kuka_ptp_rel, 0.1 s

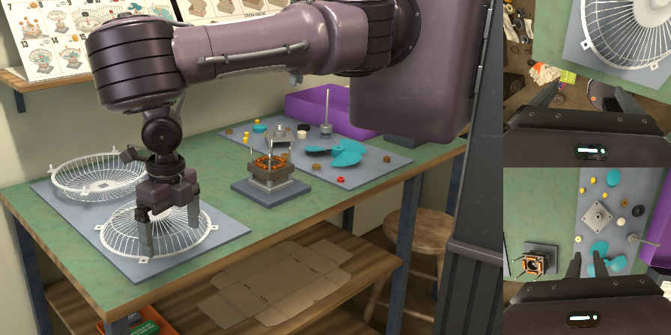R joints 126 61 -130 104 -73 9 -48, 497 -341 235, 14 0 -99, -3 -100 -1, 22. L joints 89 69 -110 117 -71 -10 136, 379 298 93, 0 0 -100, 0 -100 0, 110. Torso joints 778. Base. Camera -218 866 589, 54 -74 -41, -81 -58 -1

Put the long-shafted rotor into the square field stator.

R: PTP_REL {A1 0.18, A2 0.21, A3 -0.95, A4 -4.33, A5 -2.18, A6 2.00, A7 -6.63}
